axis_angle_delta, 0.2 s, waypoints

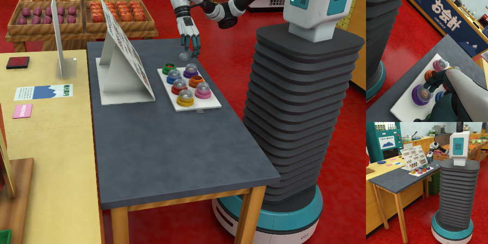R 379 -248 914, 0 -1 -100, 11 99 -1, 62, tips 15 8 124, 24 85 125, 6 85 125, -10 41 65, -22 40 59. Base. Camera 1139 908 1463, -45 -70 -55, -86 51 5

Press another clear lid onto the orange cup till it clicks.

position: -2.1 -5.0 -0.2; rotation: 0.03 0.02 1.00 8.0; gripper: 6.2; thumb: 0.0 0.0 0.0; index: 0.0 0.0 0.0; middle: 0.0 0.0 0.0; ring: 0.0 0.0 0.0; little: 0.0 0.0 0.1
base: 0.0 0.0 0.0
